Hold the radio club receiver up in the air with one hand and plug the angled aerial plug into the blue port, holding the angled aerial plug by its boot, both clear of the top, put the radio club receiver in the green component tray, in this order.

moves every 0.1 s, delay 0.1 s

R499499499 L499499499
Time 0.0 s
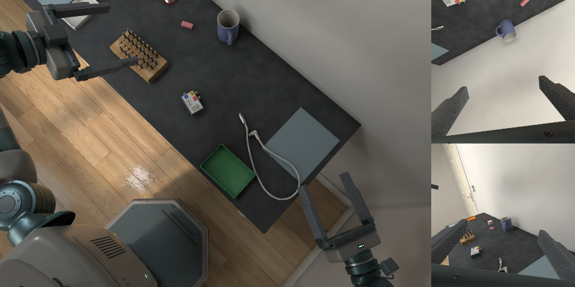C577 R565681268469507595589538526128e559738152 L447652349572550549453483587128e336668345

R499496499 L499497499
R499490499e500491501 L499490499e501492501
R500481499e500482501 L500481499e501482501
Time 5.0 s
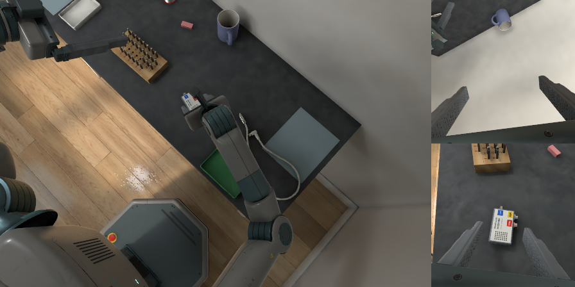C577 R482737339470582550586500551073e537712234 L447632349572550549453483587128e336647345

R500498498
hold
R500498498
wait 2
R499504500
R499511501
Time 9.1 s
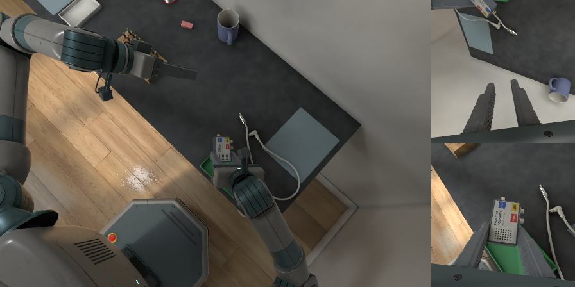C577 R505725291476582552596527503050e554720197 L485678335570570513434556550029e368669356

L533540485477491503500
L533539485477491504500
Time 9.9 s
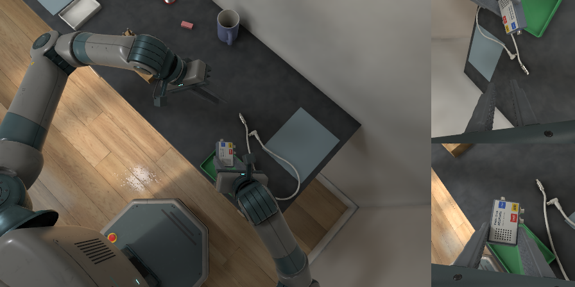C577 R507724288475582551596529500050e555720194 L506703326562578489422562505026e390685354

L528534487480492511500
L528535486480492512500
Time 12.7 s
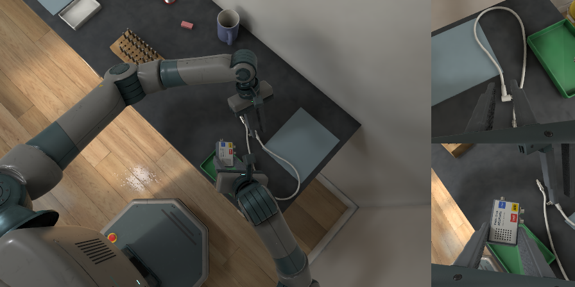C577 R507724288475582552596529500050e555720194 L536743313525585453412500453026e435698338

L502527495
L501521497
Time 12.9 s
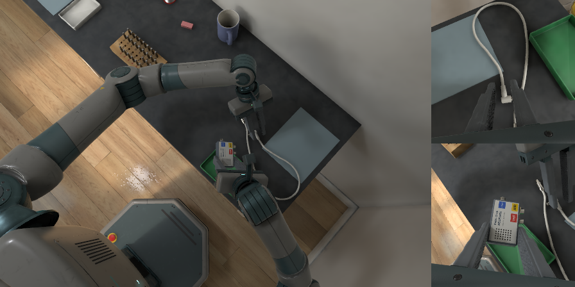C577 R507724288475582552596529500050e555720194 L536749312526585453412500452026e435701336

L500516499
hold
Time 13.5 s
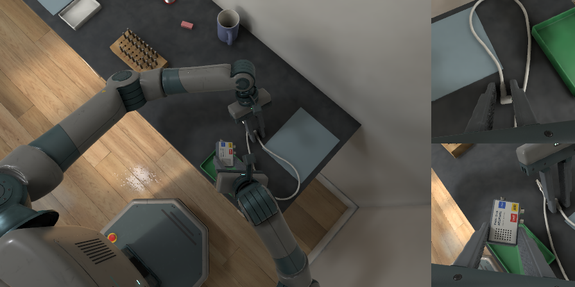C577 R507724288475582552596529500050e555720194 L537753312526585454412500452026e435703335

hold
hold
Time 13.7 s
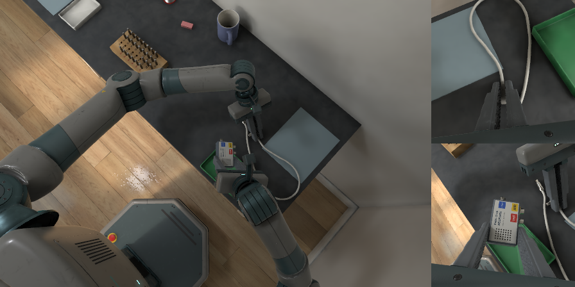C577 R507724288475582552596529500050e555720194 L536753312526585454413500451009e434704335

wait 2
R499499500 L499493499
R499499502 L499485499
R499499505 L498474501500499500500
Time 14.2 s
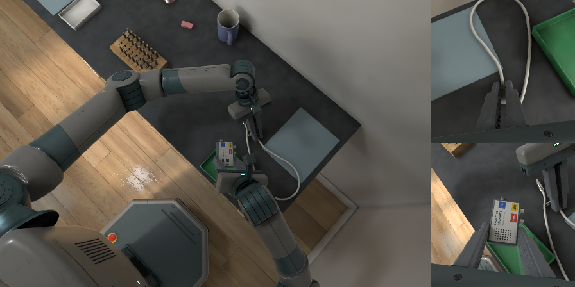C577 R507724288475582552596529500050e555720194 L536753312526585454413500451009e434704335

R499498507 L496466502500497500500e498484510
R499498509 L492465506500491501500
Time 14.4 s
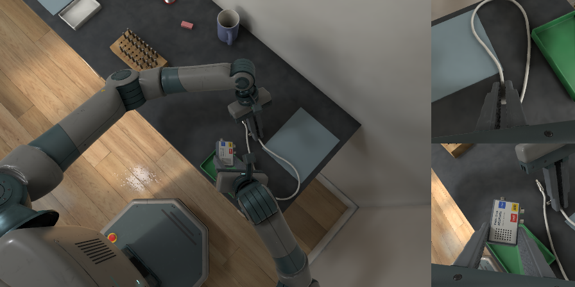C577 R507724289475582552596529500050e555720194 L536750312526585454413500451009e434702336

R498498510 L488469509500486501500
R498499510 L484476514499482500500
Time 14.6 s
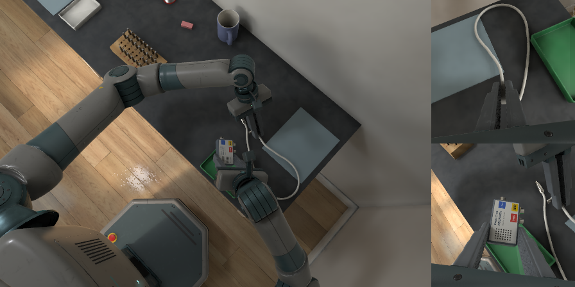C577 R507724290475582552596529500050e555720196 L536744313527585455414500448009e433700338

R498499510 L481481516499479500500
R499499510 L479484518499477500500
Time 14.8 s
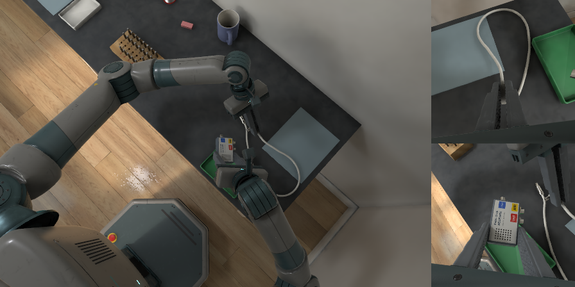C577 R506724292475582552596529500050e554720198 L533739316532585459421500438009e426699341

R499498510 L479485518499476500500
R499498510 L479485518499476499500
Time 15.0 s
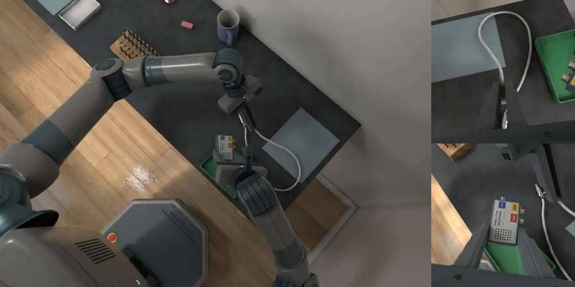C577 R506724294475582552596529500050e554720199 L530737318537585463430500429009e420700343

R499498510500500499500 L479486518499476499500
R499499511 L479485518498476499500
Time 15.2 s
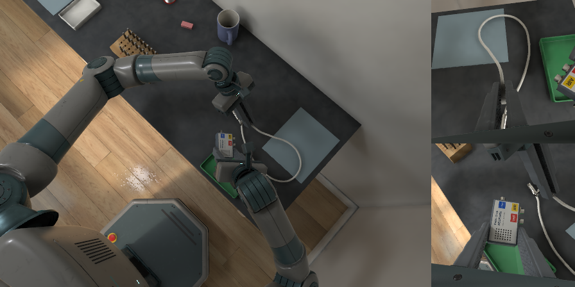C577 R506724295475582552596529500050e553719200 L527735321542585468440500420009e415700345

R499499511 L479485518498476499500
R499499511 L479485519498476499500
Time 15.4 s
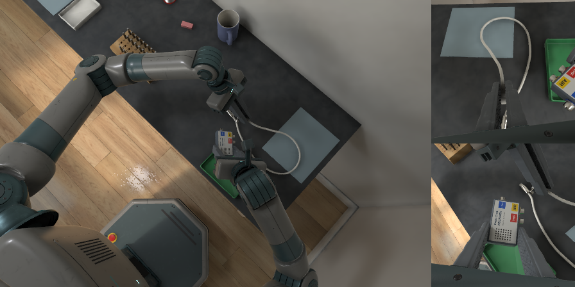C577 R506724297476582551596528500050e553719202 L523733324546584473451499413009e409700346

R500498510 L479485519498476498500
R500498510 L478485516498476498500
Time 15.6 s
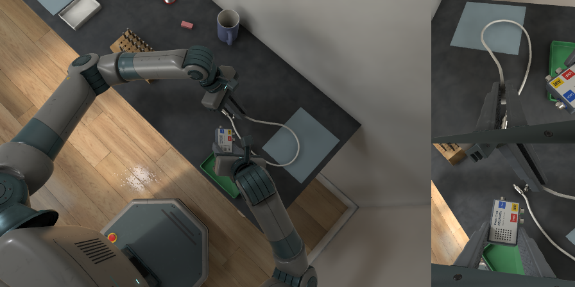C577 R506724299476582551596528500050e553718204 L520731327550584478462499407009e404700347

R500498510 L478485513497477498500
R499498510 L478484506497477499500
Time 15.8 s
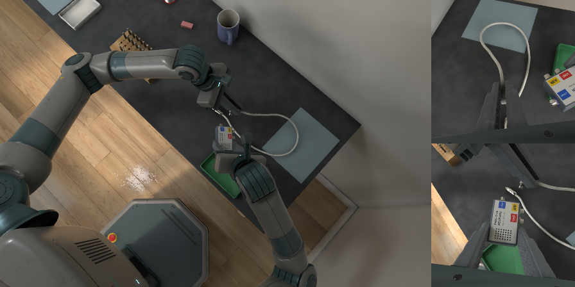C577 R506724300476582551596528500050e553718204 L518729330553583483472498404009e402700347

R499498509 L480485499496479499500
R499499507 L483488495497482499500
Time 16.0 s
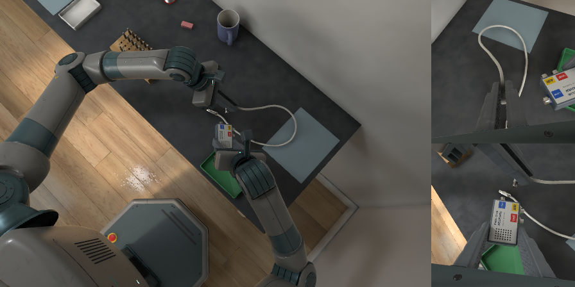C577 R506724303476582551596528500050e552718206 L513726332556582490487496401009e396701348

R500499505 L488490493498487499500
L493494495499492499500
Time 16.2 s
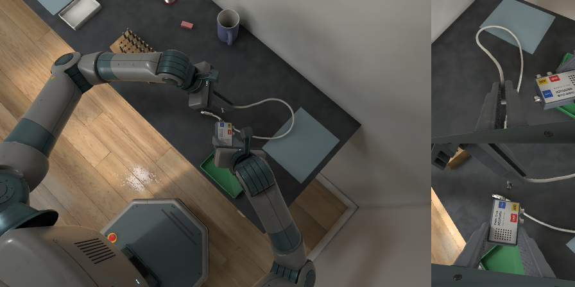C577 R506724304476582551596528500050e552718207 L511725331557582493495495400009e395701348

hold
hold
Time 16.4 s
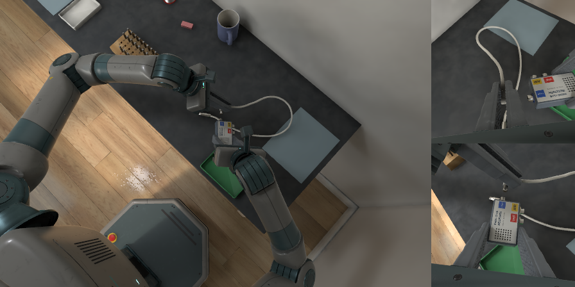C577 R506724304476582551596528500050e552718207 L510724330558582495501494400009e394701348

R499498499 L499498498
hold
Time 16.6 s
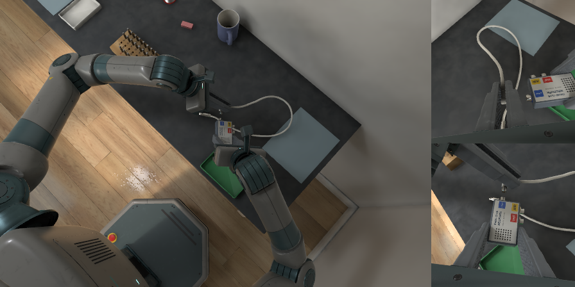C577 R506724305476582552596528500050e552718207 L510724330558581496502494400009e394701348

hold
hold
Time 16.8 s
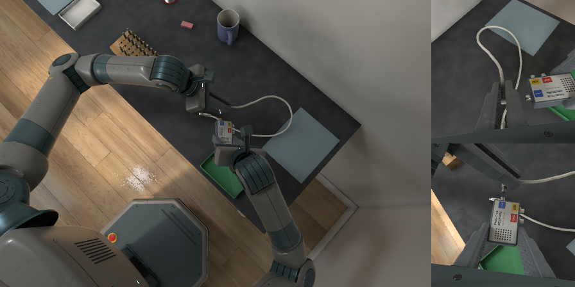C577 R506724305476582552596528500050e552718207 L510724330558581496502494400009e394701348

hold
hold
L500499498
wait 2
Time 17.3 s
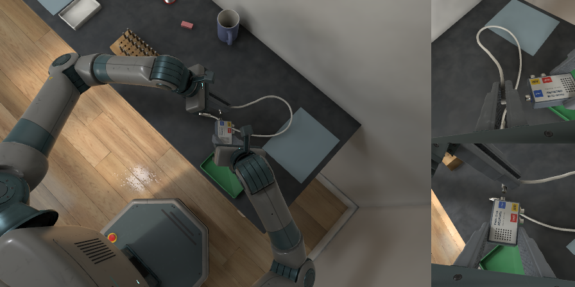C577 R506724305476582552596528500050e552718208 L510724330558581496502494400009e394701348

L500500496
L499501493499500500500
L499501492
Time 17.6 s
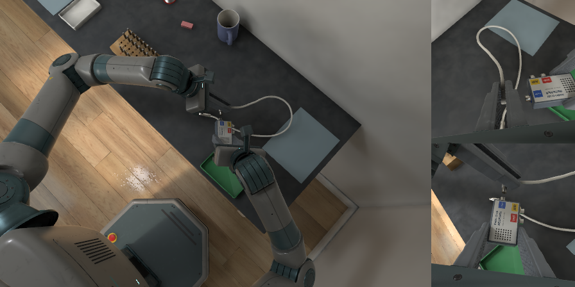C577 R506724305476582552596528500050e552718208 L510724330558581496502494400009e394701348

L499500492
hold
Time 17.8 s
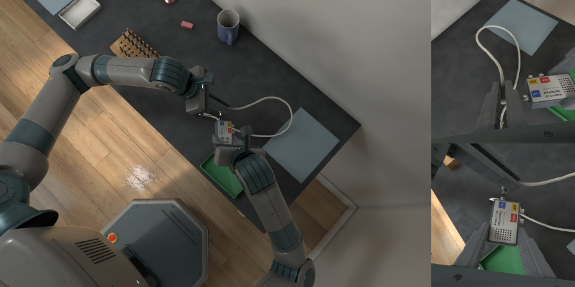C577 R506724305476582552596528500050e552718208 L510724329558581495502493400009e394702347

hold
hold
